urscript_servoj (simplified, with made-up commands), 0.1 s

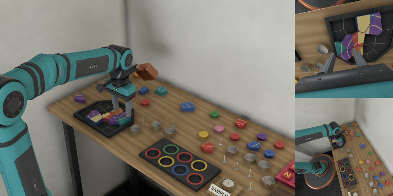R joints -12 -11 119 0 71 11, 521 100 55, 0 0 -100, -3 100 0, 54. Camera -423 -929 992, 61 58 -54, 67 -74 -3
servoj([-0.2144, -0.1860, 2.0837, -0.0006, 1.2384, 0.1879])
rq_move(130)

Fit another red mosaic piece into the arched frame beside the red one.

servoj([-0.2619, -0.0975, 2.0031, 0.0006, 1.2313, -0.0617])
